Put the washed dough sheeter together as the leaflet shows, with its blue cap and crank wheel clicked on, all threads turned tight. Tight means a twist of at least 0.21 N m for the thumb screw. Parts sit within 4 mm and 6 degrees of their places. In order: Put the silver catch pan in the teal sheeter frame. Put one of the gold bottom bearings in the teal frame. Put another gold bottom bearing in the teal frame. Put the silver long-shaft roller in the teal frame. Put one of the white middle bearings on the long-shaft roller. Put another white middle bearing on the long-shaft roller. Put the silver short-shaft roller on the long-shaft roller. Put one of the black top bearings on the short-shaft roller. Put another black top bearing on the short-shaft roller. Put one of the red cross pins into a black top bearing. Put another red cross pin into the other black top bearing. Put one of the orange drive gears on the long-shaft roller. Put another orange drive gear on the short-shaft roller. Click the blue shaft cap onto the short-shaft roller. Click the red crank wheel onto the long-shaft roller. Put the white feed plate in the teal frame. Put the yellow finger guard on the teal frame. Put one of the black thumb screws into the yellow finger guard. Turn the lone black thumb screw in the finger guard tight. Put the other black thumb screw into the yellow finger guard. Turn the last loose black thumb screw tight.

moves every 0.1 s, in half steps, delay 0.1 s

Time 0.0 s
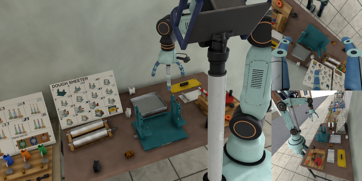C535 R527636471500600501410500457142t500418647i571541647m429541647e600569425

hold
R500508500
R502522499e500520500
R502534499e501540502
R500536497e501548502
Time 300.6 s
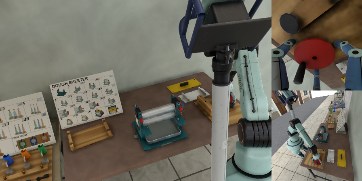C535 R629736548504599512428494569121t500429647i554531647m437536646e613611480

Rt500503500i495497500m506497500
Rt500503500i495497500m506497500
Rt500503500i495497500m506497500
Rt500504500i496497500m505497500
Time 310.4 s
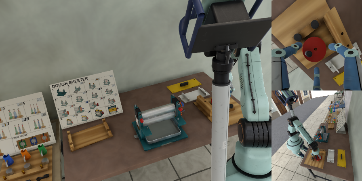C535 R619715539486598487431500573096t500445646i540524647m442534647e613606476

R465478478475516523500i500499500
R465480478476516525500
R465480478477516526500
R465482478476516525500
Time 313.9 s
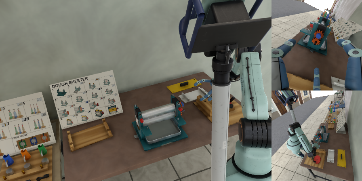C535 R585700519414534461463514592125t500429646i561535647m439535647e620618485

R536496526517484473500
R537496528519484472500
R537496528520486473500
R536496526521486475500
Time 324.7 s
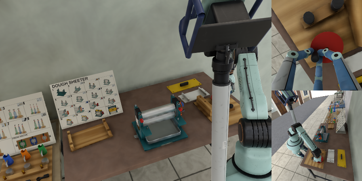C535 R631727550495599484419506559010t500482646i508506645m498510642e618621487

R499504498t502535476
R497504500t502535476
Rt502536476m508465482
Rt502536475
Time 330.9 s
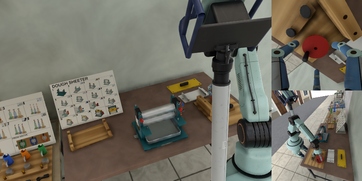C535 R619720546504600504445499584114t500438647i547527647m433539647e608605475

R501532502500504500500
R501530502
R501530502
R501528502
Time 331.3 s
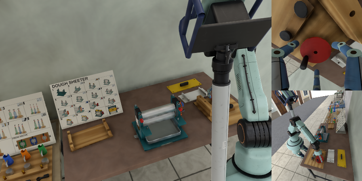C535 R619727546504600504448499585114t500438647i547527647m433539647e608608478

R500528500
R500524500
R500520500
hold
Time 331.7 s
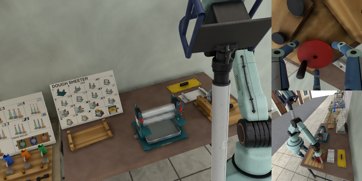C535 R619733547504600504448499585114t500438647i547527647m433539647e609611481

hold
R500500500
hold
Rt500510500i492495500m506496500
Rt500517500i485491500m508495501
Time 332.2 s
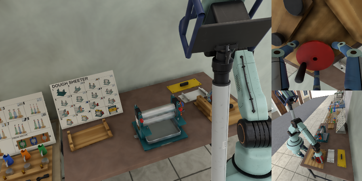C535 R619734547504600504448499585114t500438647i547527647m433539647e609612481

Rm508495501
Rt500511499i488493500m509495500
Rt500517497i484490498m511494501
Rt500521496i483490498
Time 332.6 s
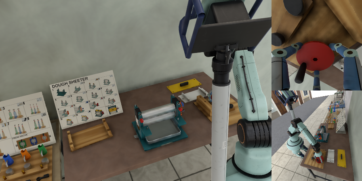C535 R619734547504600504448499585097t500449647i539523647m437536647e609612481

Rt500525494i484490497
Rt500527493i485490497m512492502
Rt500525493i489492498m514489503
Rt500517496i502501501m515484504
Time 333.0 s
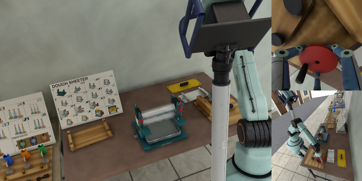C535 R619734547504600504448499585085t500461645i529517647m434542644e609612481

hold
hold
R502502499500500497500t500482503i500499500
R502504496500500493500t500473502i497498499
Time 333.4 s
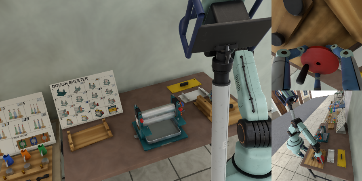C535 R619734547504600504448499585085t500465645i531518648m432543643e609612481

R501504494499500491500t500470500i491496498m516487504
R501504494499500491500i486493496m507499501
R503506493499500491500t500507500m504505500
R503506493500500493500t500519500i490495498m506505500
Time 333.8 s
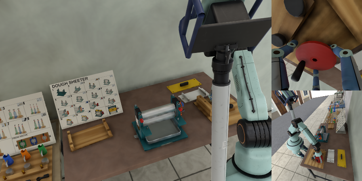C535 R620735546510599503448503585094t500433646i528514646m441530647e607612481

R500502497499500496500
R500500500
R500500500t500509500
Rt500514499
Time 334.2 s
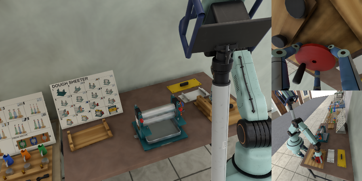C535 R620736545514599502448505585083t500449647i525511646m440537646e606613482

Rt500494501i509505500m497501502
Rt500482500i517509502m497500502
Rt500473497i521510503m497497502
Rt500488498i521511501m494501500
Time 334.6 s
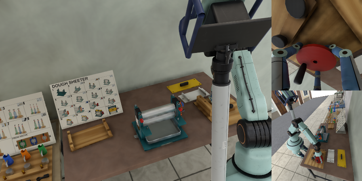C535 R620736545514599503448505585094t500444648i531515646m437540647e606613482

Rt500502500i517510499m492504499
Rt500511501i515510498m492505498
Rt500509501i513510496
Rt500503500i511509495
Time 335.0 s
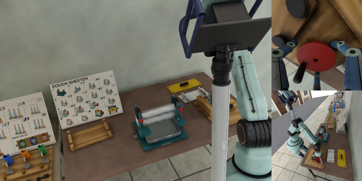C535 R620735545513599503448505585118t500435646i549525647m430542646e606612482

Rm500501499
Rt500498500i497499500m500500499
Rt500498500i492496503m499500500
Ri491495503
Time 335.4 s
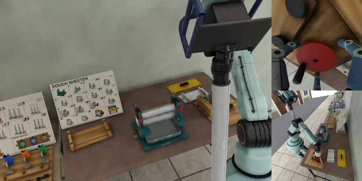C535 R620736545514599502448505585126t500440647i560534643m428544645e606613482

Ri494497502m499499500
Ri494497502m500499500
R501494502i493497503
R503488505i492496503
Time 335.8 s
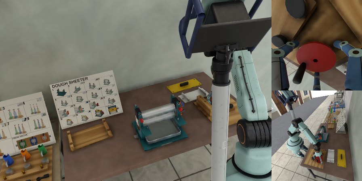C535 R620736545513599503448505585121t500439647i552529646m426543645e606613482

R503480505i498499501
R502476503i502501499
R502474503i504502498
R502476503
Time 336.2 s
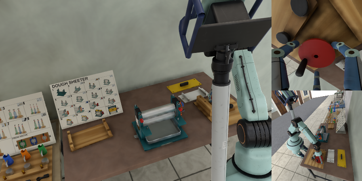C535 R621732546514599503448505585118t500439647i547527648m426543645e607611480

R501484502
Ri501501500
hold
hold
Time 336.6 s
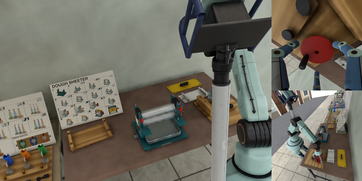C535 R621728546514599503448505585120t500439647i550529647m426543645e607609479

R501498504501500502500t500490500i512507500m512493502
R502494506503500505500
R502490506505500507500
R502490506505500507500
R502492506505502504500
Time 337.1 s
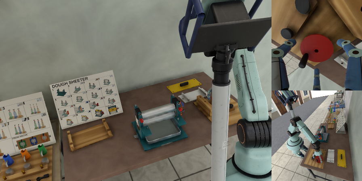C535 R621727547511599504448502585126t500430647i560535647m437537647e607608478

R502492506505502504500
R502492506503500505500
R502492506503500505500
R502496503502500503500
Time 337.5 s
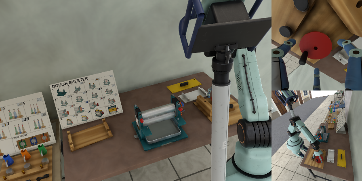C535 R621725548507599508448497586126t500429647i561536647m438536647e608607477

R501498502
hold
hold
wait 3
R501506494500502500500t500505501i497498501m503498501
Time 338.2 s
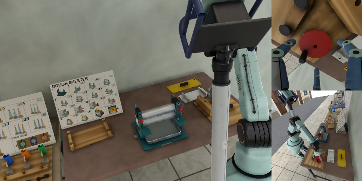C535 R622725549506599509448496586126t500429647i561536647m438536647e609607477

R501514487t500514501i484491502m515491502
R500520490500502500500t500505500i495497501m504497501
R501524494500502500500t500513500i483490501m516490501
R502528499t500494499i507504498m494503498
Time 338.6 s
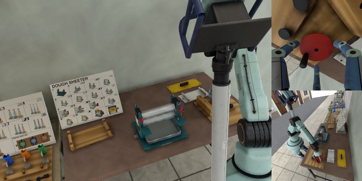C535 R622728547506599509450496586107t500438647i552530648m447531649e609607477

R503528500
R501526502t500491499i511506498
R501520502m496503499
R501510502i502501500
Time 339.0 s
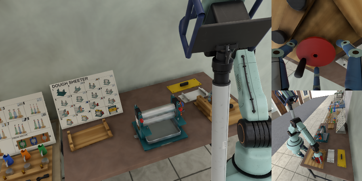C535 R622734547506599509450496586118t500433647i559534647m442533647e609610480

hold
Ri499500500
hold
Rt500506500i496498500m504498500
Rt500505500i496497500
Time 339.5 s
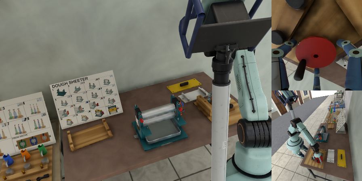C535 R622735548506599509450495586119t500433647i559534647m442534647e609611481

Ri496497500m504498500
Rt500501500i496497500m504498500
Rt500501500i496498500m504498500
Rt500502500i496498500m504497500
Rt500503500i496498500m504497500
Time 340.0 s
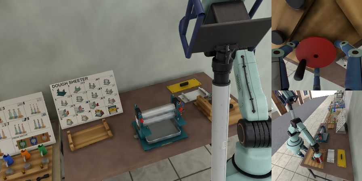C535 R622734548506599509450495586108t500437647i554531647m447531647e610611481

Rt500504500i496497500m504497500
Ri496497500m499500500
Rt500505500i492495500m508495500
Rt500520499i474485496m527484496
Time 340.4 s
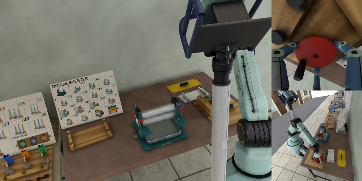C535 R622735548506599509450495586101t500440647i550528646m449529647e609611481

Rt500534495i459477488m544475487
Rt500538493i457477486m547472484
Rt500538492i472487492m545469483
Ri483495497m545466482
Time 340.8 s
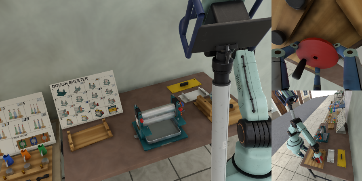C535 R622735547506599509450495586085t500443647i535518643m453530646e610611481

Ri490499500m540462483
Ri489499499m537461484
Ri505503500m536461484
Ri516509501
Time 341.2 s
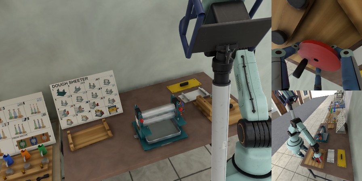C535 R622734547506599509450496587075t500447646i526514643m456532646e610611481

Ri520510503
Ri521511501m535463484
Ri521511499m533466484
Ri520512496
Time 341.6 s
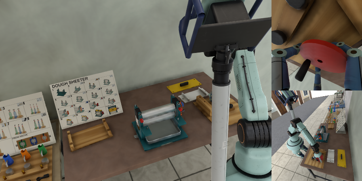C535 R622735548506599509450496586082t500452646i545524645m460528646e609611481

Ri520513495
Ri513510495m529464484
hold
hold
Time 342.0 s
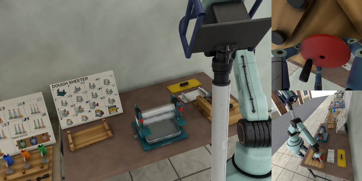C535 R622735548506599509450495586099t500453646i569538641m464529646e609611481

Ri480487506m520486488
Rm521490489
Ri482487506m522491489
R500496500i486490506m523492489
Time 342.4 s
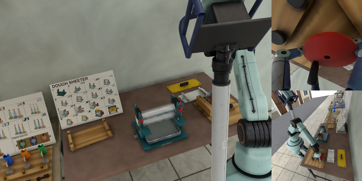C535 R622735548506599509450496586081t500466644i572540638m471507643e609611481

R500480500i486490506m523492489
R500462500m523493489
R499440498
R496424498497502502500
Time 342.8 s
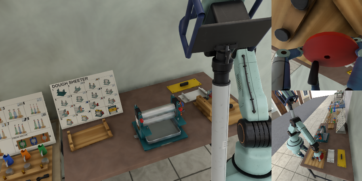C535 R622729548506599509450495586081t500466644i573539638m472508643e609609479

R486416490492506506500
R477420482485508510500
R467434474479512515500
R458450469474514519500
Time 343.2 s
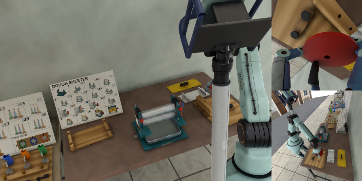C535 R619712544501600501454499589081t500466644i573539638m472508643e609602472

R454464467472516520500
R456476465471516521500
R456484465472516523500
R456490465472514523500
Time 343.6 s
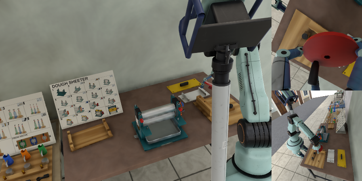C535 R610705537488598485463510592081t500466644i573539638m472508643e608601471

R456494463472514523500
R454498464475514523500
R456502465475514523500
R456504463474514526500
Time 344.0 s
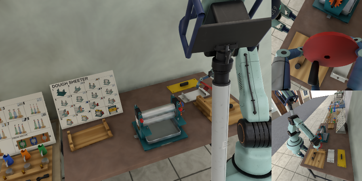C535 R598703528468589467471524593081t500466644i573539638m472509643e609604474

R456508463474516526500
R456510463474516526500
R456512463475514527500
R456516463477514526500
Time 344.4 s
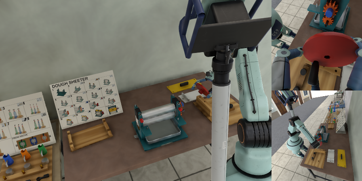C535 R588704520449574456475536590081t500466644i573540638m472509643e610607477

R456520463477514526500
R455522461478514528500
R455526461478514528500
R458530461480514527500
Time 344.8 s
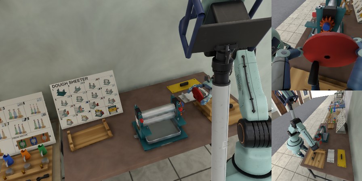C535 R579707512433557452476545586081t500467644i573540638m472509643e611611481

R461538466483514524500
R467544472488512521500
R479534481492508513500
R489518488496504508500
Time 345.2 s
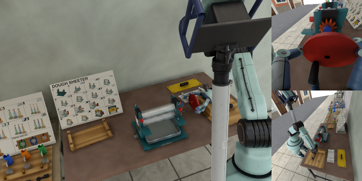C535 R570715505420537453475551582081t500467644i573540638m472509643e611620487

R497506495
hold
R500500500
hold
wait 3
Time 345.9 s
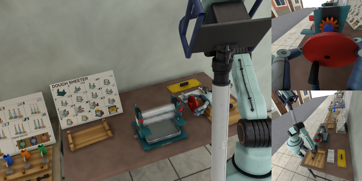C535 R568717504418533454475552582081t500467644i573540638m472509643e611622488

R490518497502502499500
R481534494
R474534491503502498500
R471524491
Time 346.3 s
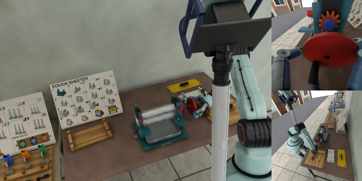C535 R565722503418534455476552582081t500467644i573540638m472509643e610624489

R474512491503502500500
R478504494
R483500493
R484498494
